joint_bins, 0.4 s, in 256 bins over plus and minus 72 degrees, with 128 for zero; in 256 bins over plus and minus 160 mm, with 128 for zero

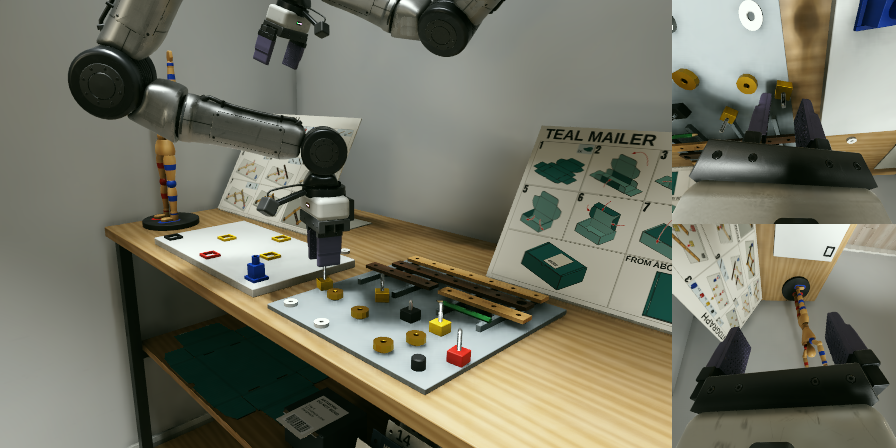R joints 54 -17 -57 73 39 -90 10, 494 237 396, 15 35 -93, -85 53 6, 94. L joints 13 39 -92 115 12 -76 19, 125 142 67, 0 1 -100, 94 34 0, 32. Torso joints 542. Camera -702 146 336, 97 -3 -25, -3 -100 -1

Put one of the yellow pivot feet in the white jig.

128 128 128 128 128 128 128 255 128 128 128 127 128 129 128 86 128
